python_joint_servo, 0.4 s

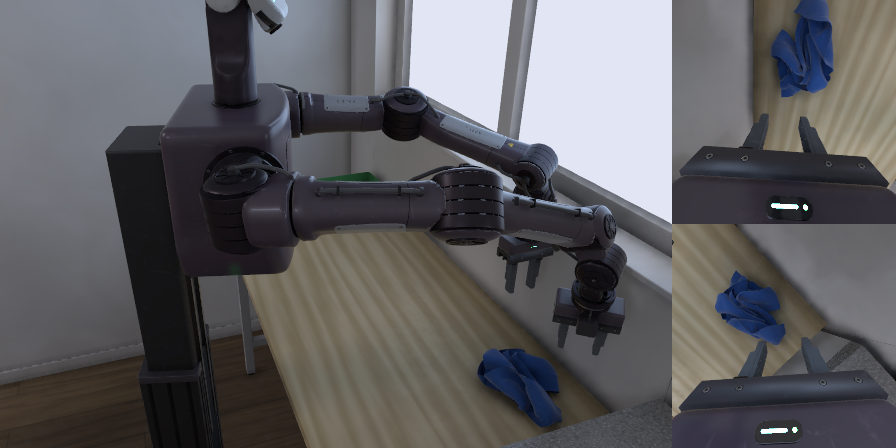R joints 96 13 -127 53 -47 30 -104, 665 -112 195, 11 24 -97, 91 -41 0, 49. L joints 91 5 -113 44 -74 17 58, 626 96 195, 0 -1 -100, -96 -29 0, 43. Torso joints 831. Base. Camera 166 -949 892, 5 89 -45, 100 -6 -1
right.servo_j([1.681, 0.232, -2.225, 0.930, -0.816, 0.527, -1.809])
right.gripper.move(0.049)
left.servo_j([1.582, 0.081, -1.972, 0.759, -1.285, 0.295, 1.010])
left.gripper.move(0.043)
torso.move(0.831)
base.move(0.000, 0.000, 0.000)

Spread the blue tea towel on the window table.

right.servo_j([1.696, 0.233, -2.231, 0.938, -0.816, 0.536, -1.803])
left.servo_j([1.595, 0.081, -1.975, 0.763, -1.293, 0.304, 1.011])
torso.move(0.790)
